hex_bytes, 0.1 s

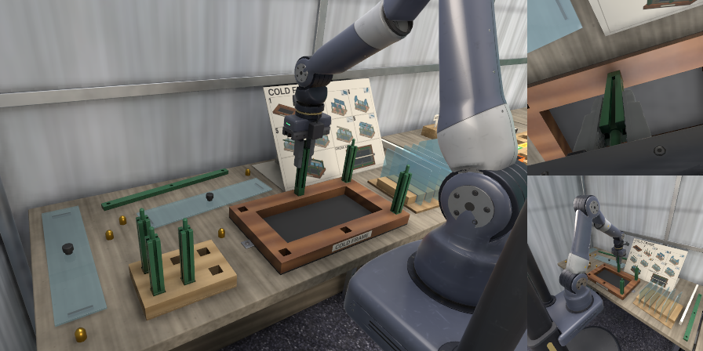R 122 377 821, 0 100 0, 85 0 52, 19. Base. Camera 504, 3 46 89, 100 -6 0

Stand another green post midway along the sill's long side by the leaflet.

805805851800800800FFF800800800
